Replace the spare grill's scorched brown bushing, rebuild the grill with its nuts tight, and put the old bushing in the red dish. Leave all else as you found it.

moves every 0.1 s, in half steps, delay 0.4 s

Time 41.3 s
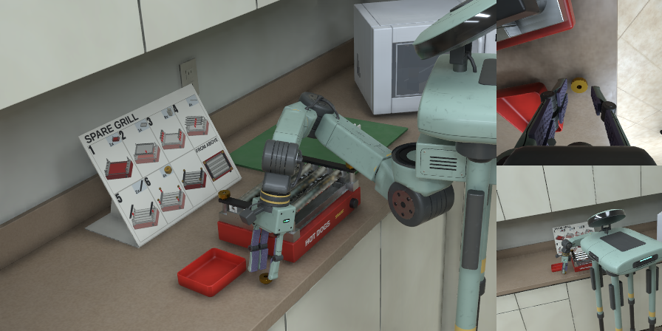C525 R496710582481597484564500424038e531663677

R470448564503614489500e522454489
R462470584500616487500e530468503
R454488601498616488500e528490516
R453496603496614489500e528498521
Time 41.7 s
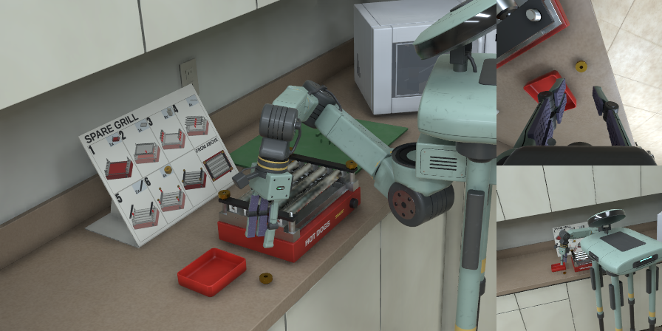C525 R495690585480598493531500405042e532653672

R451500604495612491500e536490520
R451500604494614494500e541482516
R457500596492612496500e526506521
R460502586491610497500e517514520
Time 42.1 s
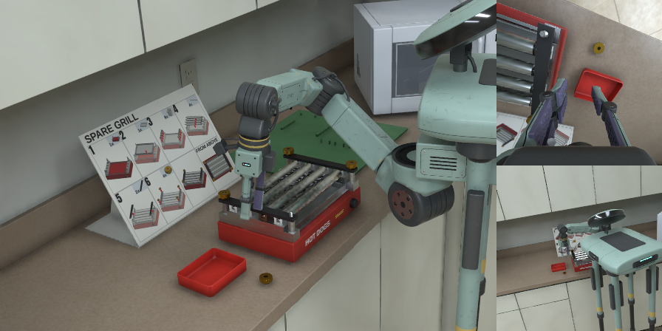C525 R487684602489599505452499413040e538649674

R469502562491592499500e517506514
R481500540494568500500
R493500517498536501500
hold
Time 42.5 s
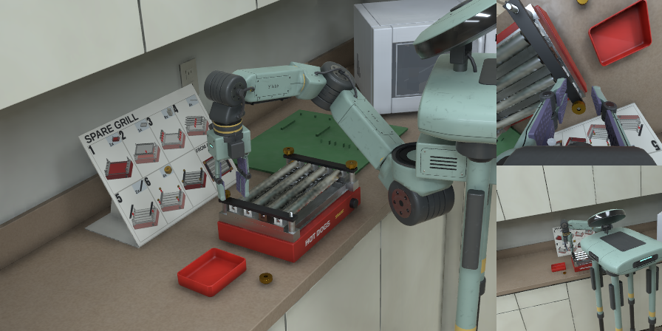C525 R478684622499600504403500475040e543649678

hold
hold
R499498498
hold
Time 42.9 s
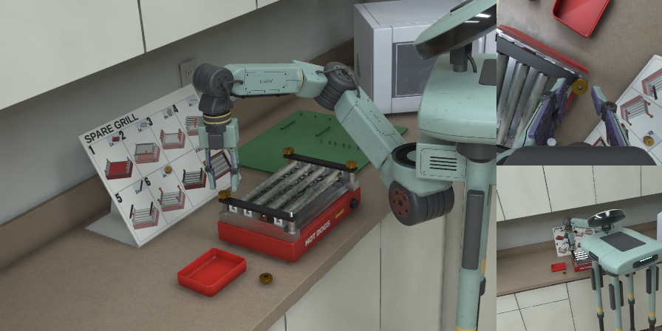C525 R474685630501600500401501516040e546648679

R499506498
R499516498
R497524499
R500528500
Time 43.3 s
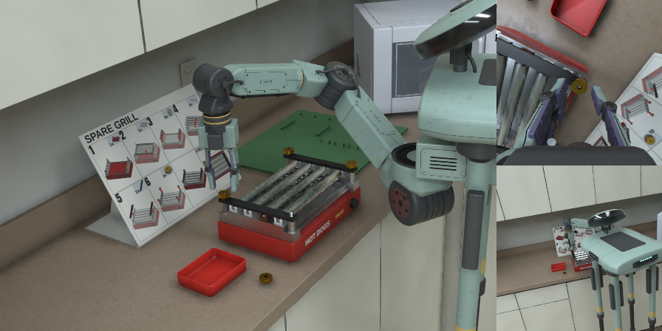C525 R474684630500600500401500516040e546648679

R500522500
R500512500
hold
hold
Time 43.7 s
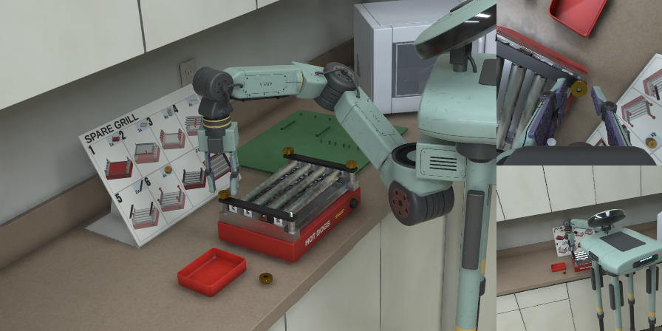C525 R474688630500600500401500515040e546650680

R500500500500500500460
hold
hold
hold
hold
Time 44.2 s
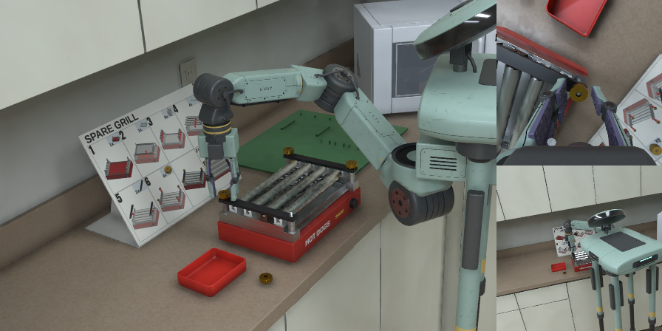C525 R474690630500600500401500515040e546650680

hold
hold
hold
R500500500500474500500
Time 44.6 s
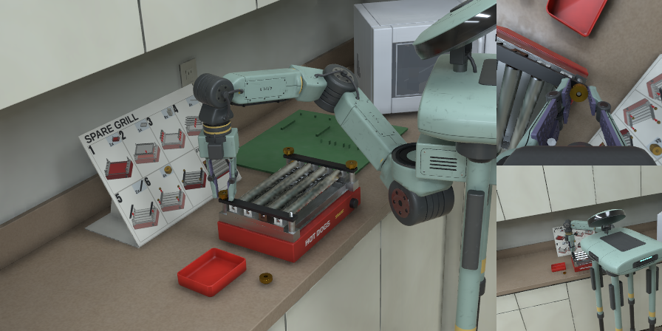C525 R474690630500600500401500515026e546650680

R500500500500430500500
R500500500500398500500
R500500500500384500500
R500500500498382501500
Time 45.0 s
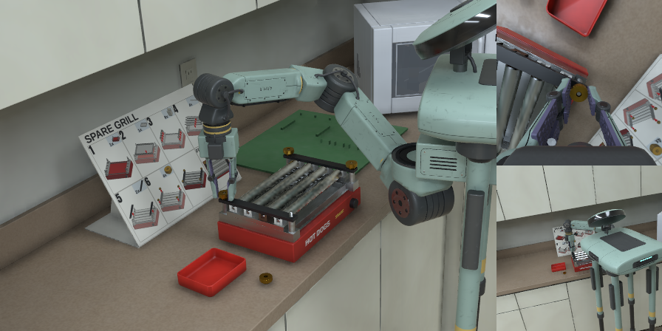C525 R474690630500600500401500514026e545651680

R500500500498382501500e489522504
R500500500500382500500
R500500500500380500500e500500500
R500500500500380500500e499504503
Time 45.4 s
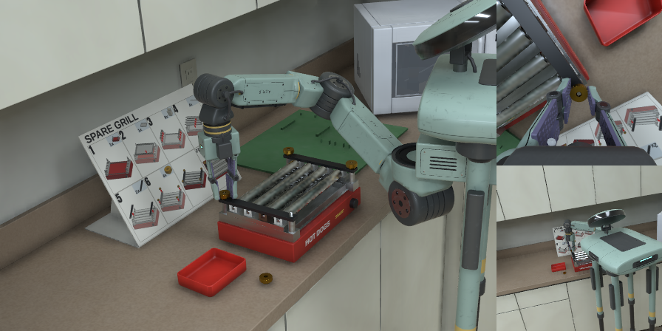C525 R474690630500600500416500446026e541659682

R500500500498382501500e504494501
R500500500498382501500e504496501
R500500500498382501500e504496501
R500498500500380500500e500500500
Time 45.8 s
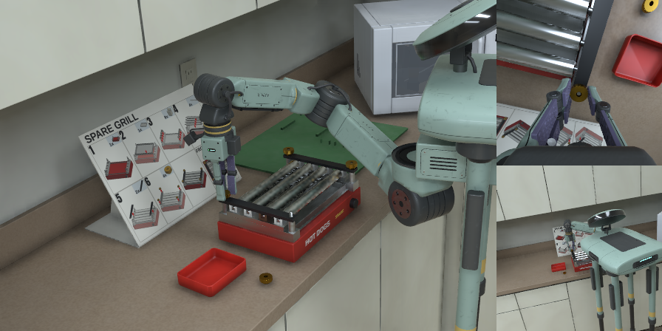C525 R474690630500600500484500401026e540660682

R500498500500382500500e498502501
R500498500498382501500e498504501
R500498500498382501500e498502501
R499498498500382500500e504494499
